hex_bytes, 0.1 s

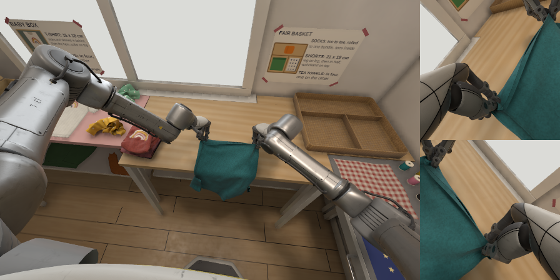R 211 671 498, 2 100 -6, -31 6 95, 0, tips 18 46 134, 27 55 136, 6 53 136, -11 51 132. L -35 671 535, -4 100 -6, -59 -7 -81, 0, tips 19 -55 132, 29 -61 138, 4 -45 131, -11 -50 131. Base. Head 9 52. Camera 1604, 0 79 62, 100 0 0

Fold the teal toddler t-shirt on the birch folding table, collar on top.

7BC873815800800800FFF8008008008008008008008008008008008007C5787824800800800FFF800800800800800800800800800800800800800800800800800
